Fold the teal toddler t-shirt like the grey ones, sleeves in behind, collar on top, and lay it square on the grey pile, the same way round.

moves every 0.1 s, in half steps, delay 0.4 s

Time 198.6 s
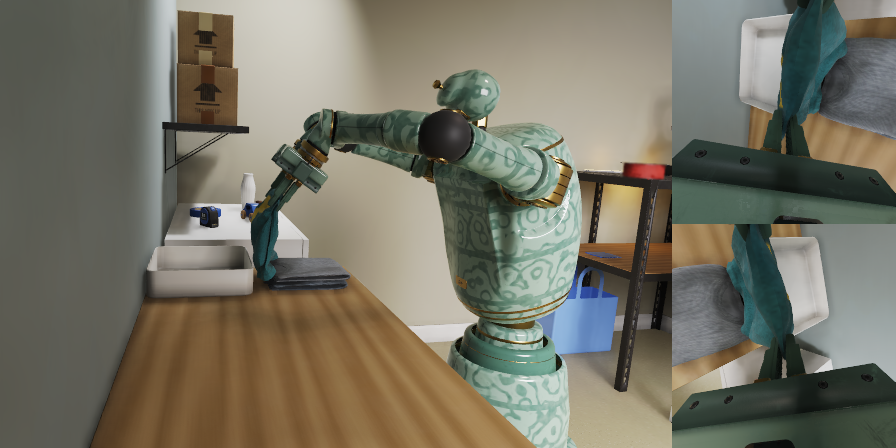C509 R462540560446580475420442485007e507498645 L468539528441581500580558515007e549497474

R539514511499500504500 L539514511498500506500
R539518511498500506500 L537516510501500504500
R537520510500500506500 L537518510501500504500
R535522509501500504500 L537522508499500504500
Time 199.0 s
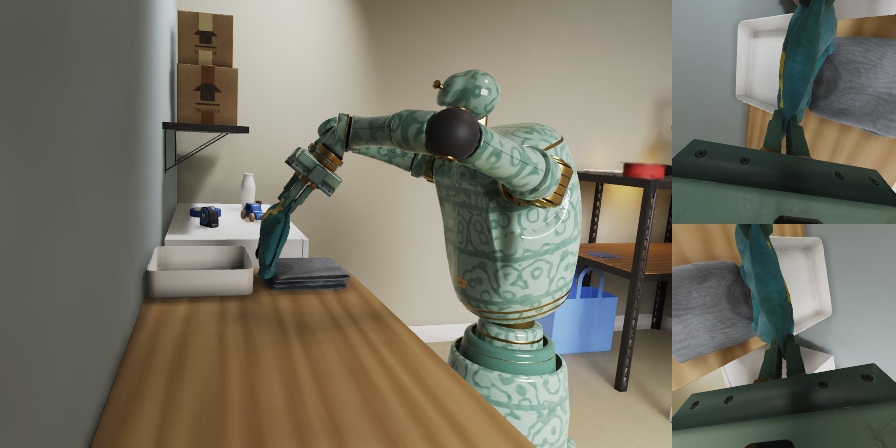C509 R470542562444578474422439485007e508498648 L476541530439579499578561514007e552496471

R533522509499500504500 L535522508498500506500
R531524508499500504500 L531522508498500506500
R527522507498500506500 L527520507498500506500
R523518506 L523518506499500504500
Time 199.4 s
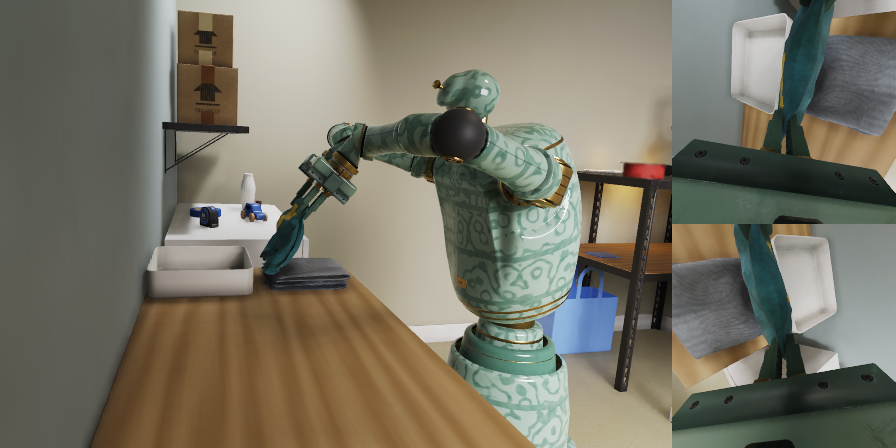C509 R477546564441576474425436485007e508498650 L483545532436577499576563514007e553497468

R517514506 L518514504
R514510503 L511510504
R508504501501500503500 L506504502
hold
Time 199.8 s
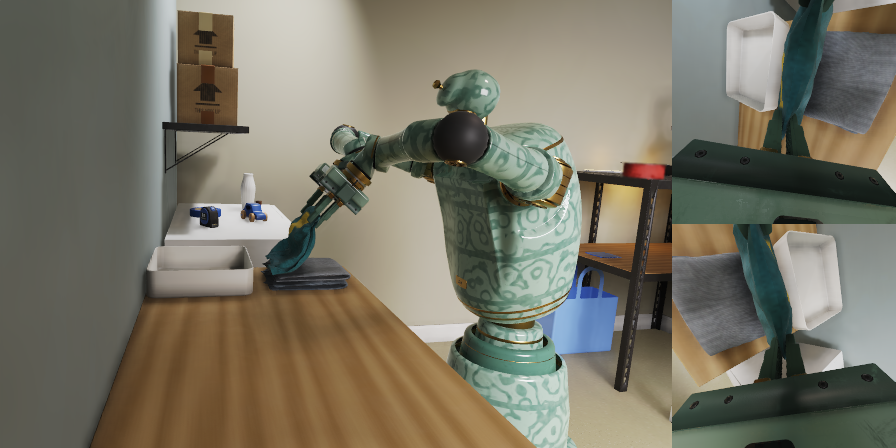C509 R483551565438574473427433486007e508500651 L490549533433575499574566513007e554498467

hold
R499500502
hold
R502500501 L502500501
